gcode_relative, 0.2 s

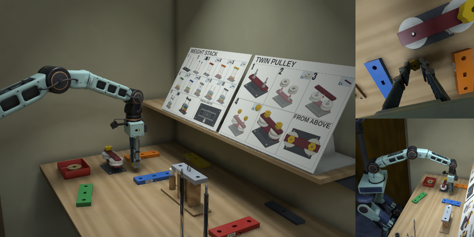R 706 -38 41, 0 0 -100, 41 91 0, 29. Camera -325 -1220 628, 72 65 -25, 67 -74 0

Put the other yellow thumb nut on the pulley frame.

G91 G1 X0.1 Y0.2 Z16.9 A0.0 B-0.1 C19.7 S15.3
